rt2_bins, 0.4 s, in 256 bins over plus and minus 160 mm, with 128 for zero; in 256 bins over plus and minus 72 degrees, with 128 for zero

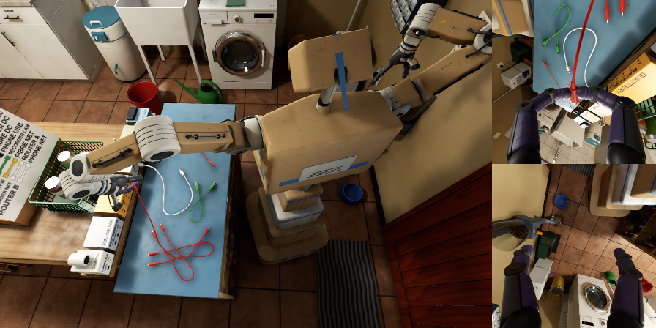R 226 -438 266, 0 0 -100, 0 100 0, 126, tips 0 -74 146, 0 74 147. L -1 655 263, 30 -32 -90, -14 92 -37, 5, tips 0 11 129, 0 -11 129. Base. Camera -453 344 1077, 47 -9 -88, -24 -97 -3

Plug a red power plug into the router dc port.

0 128 128 128 128 128 128 0 128 128 128 128 128 128 140 154 183 131 129 147 255 128 128 128 128 128 128 128 128 128
